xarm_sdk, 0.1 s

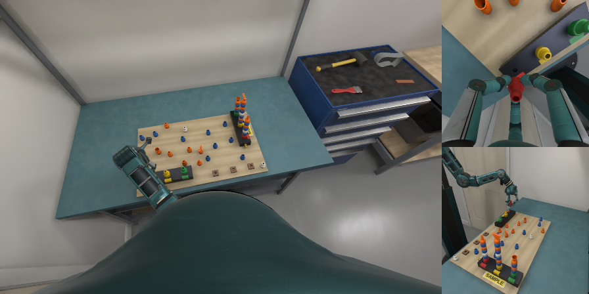R 439 306 122, 0 0 -100, -86 -51 0, 21, tips 0 -17 152, 16 10 152, -17 10 152. Base. Camera 97 -3 869, 51 -3 -86, -5 -100 0
arm.set_servo_cartesian([439.1, 306.0, 122.5, 179.7, -0.1, -59.6])
arm.set_gripper_position(120)
arm.move_thumb(0.0, -17.3, 151.9)
arm.move_index(16.5, 9.5, 151.6)
arm.move_middle(-17.2, 9.9, 151.9)
base.move(0.0, 0.0, 0.0)

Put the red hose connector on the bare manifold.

arm.set_servo_cartesian([437.5, 308.9, 122.4, 179.8, 0.2, -59.6])
arm.set_gripper_position(36)
arm.move_thumb(0.0, 7.0, 137.6)
arm.move_index(-13.0, -7.4, 130.2)
arm.move_middle(14.3, -8.6, 129.4)
